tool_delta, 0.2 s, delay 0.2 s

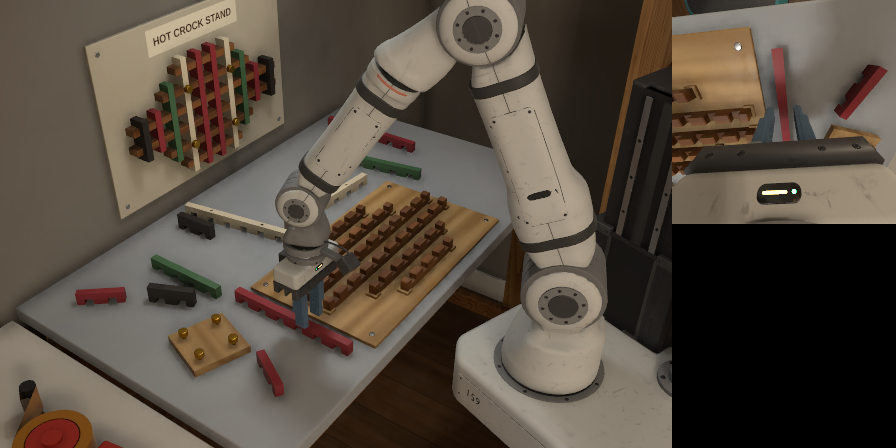R -59 824 958, 0 100 0, -59 0 -81, 27. Base. Camera 1671, -1 56 83, 100 2 0

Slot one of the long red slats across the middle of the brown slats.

R500499529500500500500 B500500500
